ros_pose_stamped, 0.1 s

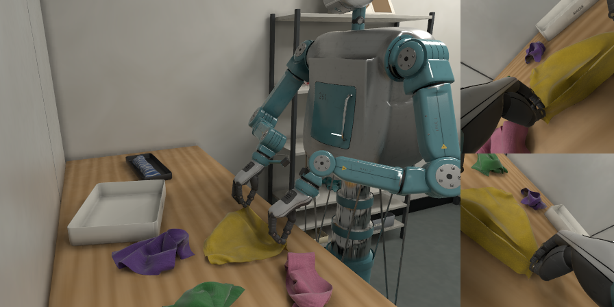R 397 -56 45, -3 0 -100, 100 -4 -3, 0, tips 16 44 122, 21 56 125, 4 53 123. L 404 185 44, -3 0 -100, -100 4 3, 0, tips 17 -44 122, 21 -56 125, 4 -52 123. Base. Camera 849 914 532, -36 -89 -29, -92 38 -2
right_pose: {position: {x: 0.3971, y: -0.0561, z: 0.0452}, orientation: {x: -0.722, y: -0.692, z: 0.010, w: 0.010}}
right_gripper: {position: 0.0000}
right_thumb: {thumb_x: 0.0157, thumb_y: 0.0441, thumb_z: 0.1220}
right_index: {index_x: 0.0206, index_y: 0.0557, index_z: 0.1247}
right_middle: {middle_x: 0.0040, middle_y: 0.0535, middle_z: 0.1230}
left_pose: {position: {x: 0.4043, y: 0.1846, z: 0.0444}, orientation: {x: 0.693, y: -0.721, z: -0.011, w: 0.010}}
left_gripper: {position: 0.0000}
left_thumb: {thumb_x: 0.0167, thumb_y: -0.0436, thumb_z: 0.1224}
left_index: {index_x: 0.0215, index_y: -0.0562, index_z: 0.1248}
left_middle: {middle_x: 0.0040, middle_y: -0.0519, middle_z: 0.1230}
base: {forward: 0.0000, left: 0.0000, turn_left: 0.000}

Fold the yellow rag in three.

right_pose: {position: {x: 0.4097, y: -0.0590, z: 0.0722}, orientation: {x: -0.721, y: -0.692, z: 0.023, w: 0.019}}
right_thumb: {thumb_x: 0.0182, thumb_y: 0.0618, thumb_z: 0.1137}
right_index: {index_x: 0.0198, index_y: 0.0407, index_z: 0.1184}
right_middle: {middle_x: 0.0049, middle_y: 0.0497, middle_z: 0.1219}
left_pose: {position: {x: 0.4160, y: 0.1822, z: 0.0724}, orientation: {x: 0.693, y: -0.721, z: -0.022, w: 0.018}}
left_thumb: {thumb_x: 0.0186, thumb_y: -0.0622, thumb_z: 0.1132}
left_index: {index_x: 0.0198, index_y: -0.0401, index_z: 0.1178}
left_middle: {middle_x: 0.0041, middle_y: -0.0489, middle_z: 0.1211}
base: {forward: 0.0000, left: -0.0002, turn_left: 0.000}
